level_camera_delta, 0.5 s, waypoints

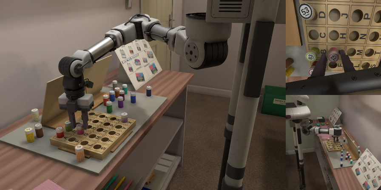R -239 454 783, 1 100 1, 98 0 -17, 36. Base. Camera 525, 0 39 92, 100 1 0

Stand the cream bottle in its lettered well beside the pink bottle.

R470470480501500500500 B500500500
